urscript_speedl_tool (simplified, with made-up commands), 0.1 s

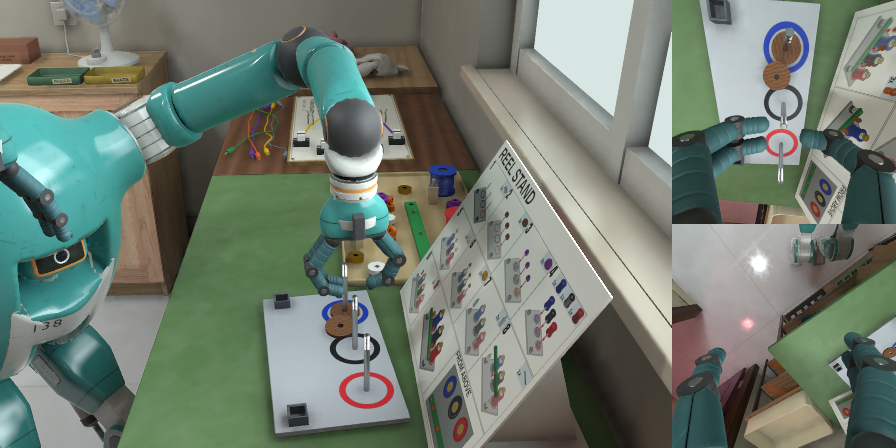R -353 348 617, 0 100 0, 54 0 84, 126, tips 0 -75 146, 12 74 147, -12 74 147. L 18 518 806, 1 100 0, 99 -1 15, 30, tips 0 24 129, 12 -22 130, -12 -24 131. Base. Camera 628, -1 46 89, 100 2 0

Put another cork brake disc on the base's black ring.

right: speedl(in_tool([0.000, 0.000, 0.000, 0.00, 0.00, 0.00]), a=5)
right: rq_move(0)
right: set_thumb([0.000, 0.000, 0.000])
right: set_index([0.000, 0.000, 0.000])
right: set_middle([0.000, 0.000, 0.000])
left: speedl(in_tool([0.000, 0.000, 0.000, 0.00, 0.00, 0.00]), a=5)
left: rq_move(191)
left: set_thumb([0.000, 0.014, -0.002])
left: set_index([0.000, -0.011, -0.001])
left: set_middle([0.000, -0.013, 0.001])
set_base([0.000, 0.000, 0.00])
